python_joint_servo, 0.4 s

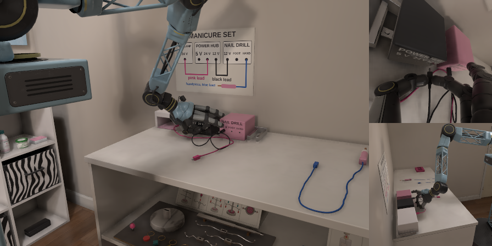R joints 9 77 39 100 49 -70 1, 826 130 41, 67 -37 -65, 13 -80 59, 6, tips 0 -17 157, 30 94 177, 0 12 159, -30 95 176. Torso joints 656. Base. Camera -128 -655 420, 70 66 -27, 68 -73 -4
arm.servo_j([0.157, 1.341, 0.687, 1.747, 0.850, -1.217, 0.015])
arm.gripper.move(0.006)
arm.move_thumb(0.000, -0.017, 0.157)
arm.move_index(0.030, 0.094, 0.177)
arm.move_middle(0.000, 0.012, 0.159)
arm.move_ring(-0.030, 0.095, 0.176)
torso.move(0.656)
base.move(0.000, 0.000, 0.000)

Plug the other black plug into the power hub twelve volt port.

arm.servo_j([0.153, 1.347, 0.686, 1.726, 0.842, -1.200, 0.008])
arm.gripper.move(0.000)
arm.move_thumb(0.000, -0.001, 0.148)
arm.move_middle(0.000, -0.013, 0.143)
arm.move_ring(-0.030, 0.094, 0.176)
